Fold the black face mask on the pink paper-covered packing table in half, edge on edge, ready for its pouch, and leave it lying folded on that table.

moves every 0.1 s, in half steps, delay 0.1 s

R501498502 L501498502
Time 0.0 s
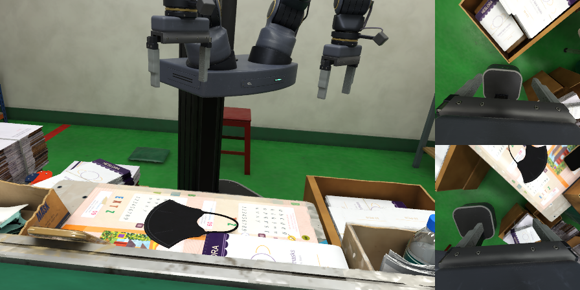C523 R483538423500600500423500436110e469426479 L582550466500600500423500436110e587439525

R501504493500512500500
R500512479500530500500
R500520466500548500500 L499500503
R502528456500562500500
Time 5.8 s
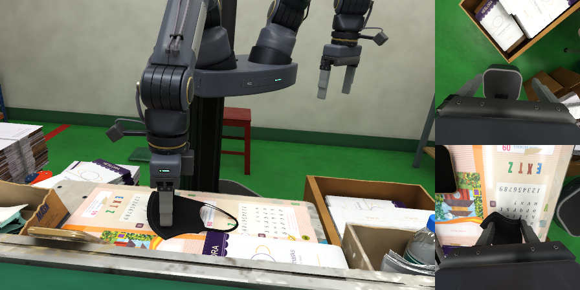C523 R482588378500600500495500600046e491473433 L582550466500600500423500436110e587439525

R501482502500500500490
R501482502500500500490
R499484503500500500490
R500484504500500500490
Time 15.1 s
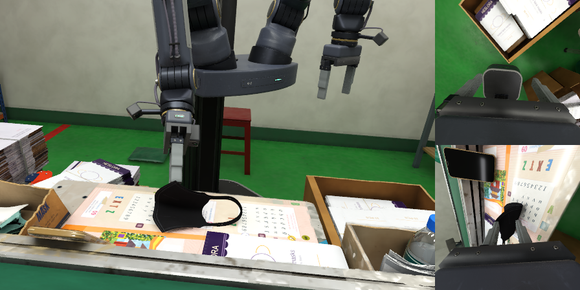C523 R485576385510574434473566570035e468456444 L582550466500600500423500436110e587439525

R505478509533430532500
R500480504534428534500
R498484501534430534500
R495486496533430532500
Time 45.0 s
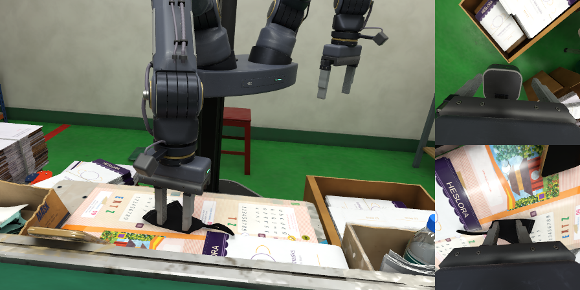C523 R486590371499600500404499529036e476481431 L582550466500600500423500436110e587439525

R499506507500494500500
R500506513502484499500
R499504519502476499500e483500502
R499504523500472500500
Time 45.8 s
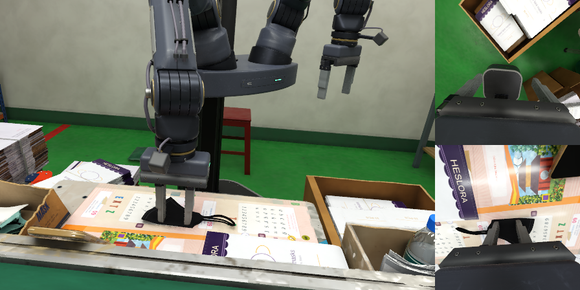C523 R486590375499600500400499508036e473479432 L582550466500600500423500436110e587439525

hold
R499494507
R499482507501500497500
R499458503
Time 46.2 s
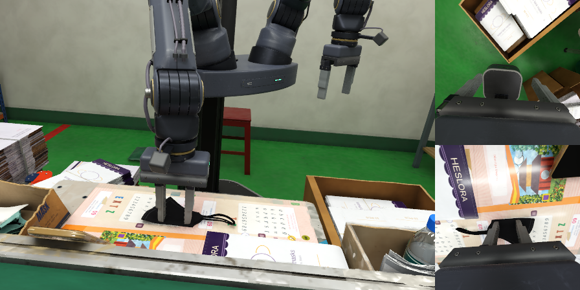C523 R486589376499600500400499507036e473477433 L582550466500600500423500436110e587439525

R500434500499500498540
R498420501500500500540
R496418502500500500540
R495420507500500500540
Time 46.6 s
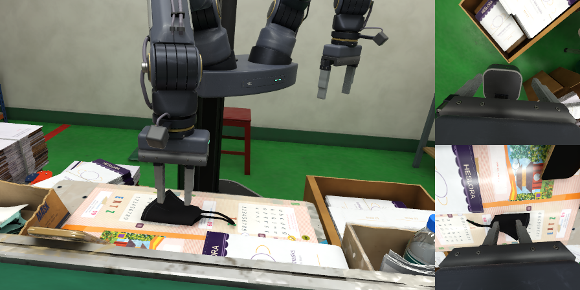C523 R485576375500600500400500507036e472467437 L582550466500600500423500436110e587439525

R494426514500500500540
R495440516500500500540
R498458517500500500540
R499476512500500500534
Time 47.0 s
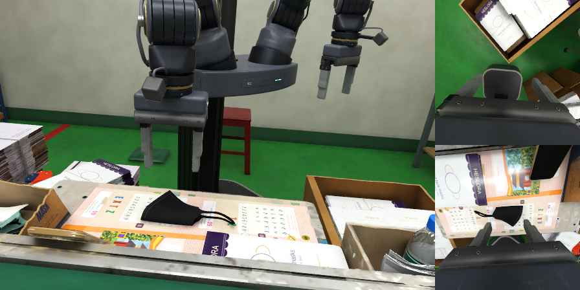C523 R484562378501600500400501507076e470458442 L582550466500600500423500436110e587439525

R498490505
hold
hold
hold
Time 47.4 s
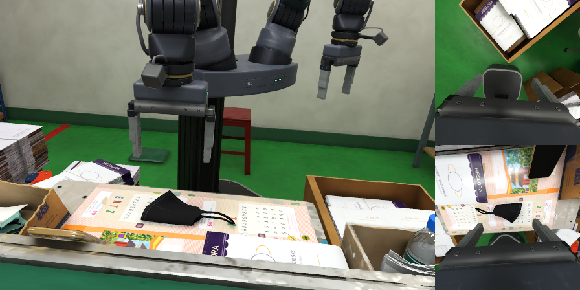C523 R484560378501600500400501507110e470457442 L582550466500600500423500436110e587439525

hold
hold
hold
hold
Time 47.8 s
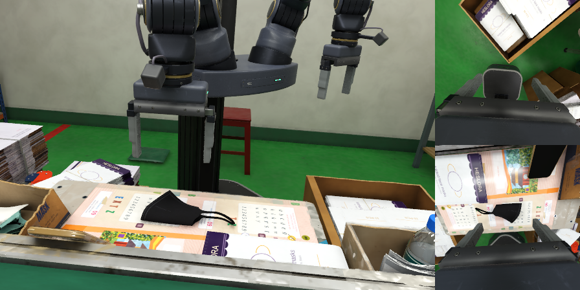C523 R484560378501600500400501507110e470457442 L582550466500600500423500436110e587439525

hold
hold
hold
hold
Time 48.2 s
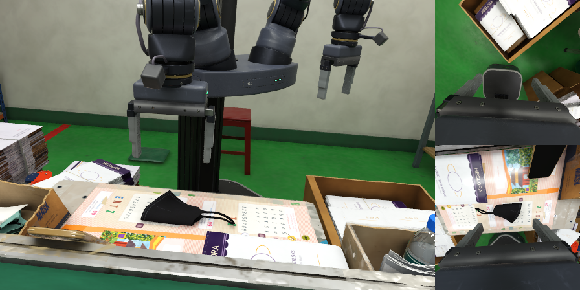C523 R484560378501600500400501507110e470457442 L582550466500600500423500436110e587439525

done
